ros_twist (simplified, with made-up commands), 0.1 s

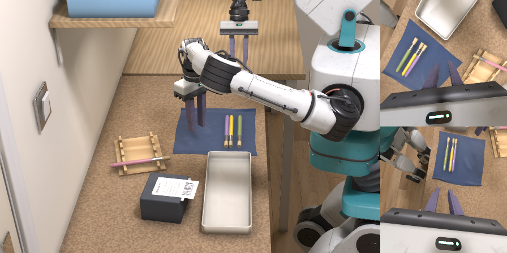R 445 -248 121, -12 41 -91, 96 27 0, 28. L 486 69 84, 0 0 -100, 46 89 0, 30. Base. Camera -98 1606 1133, 31 -78 -54, -94 -34 -4

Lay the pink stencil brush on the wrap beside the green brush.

right_twist: {linear: {x: 0.000, y: 0.000, z: 0.000}, angular: {x: 0.00, y: 0.00, z: 0.00}}
right_gripper: {position: 0.028}
left_twist: {linear: {x: 0.167, y: 0.196, z: 0.008}, angular: {x: 0.06, y: 0.03, z: 1.33}}
left_gripper: {position: 0.030}
cmd_vel: {linear: {x: 0.000, y: 0.000}, angular: {z: 0.00}}
